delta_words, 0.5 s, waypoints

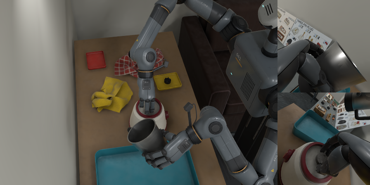R 53 1082 824, -2 100 0, 3 0 -100, 34, tips 17 21 124, 26 72 125, 6 71 125, -13 40 66. L 53 931 530, -71 62 33, 41 -1 91, 90, tips 16 24 117, 27 -83 125, 6 -82 126, -16 -83 122. Camera 1241, 1 77 64, 100 -1 0

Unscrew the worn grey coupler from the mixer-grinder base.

R right 1 down 1 away 1 tipaway 1 ccw 22 close 24t504540485i498479494m500480492r500500497 L up 1 tipaway 0 close 14t500477508i498526495m500516496r499506499
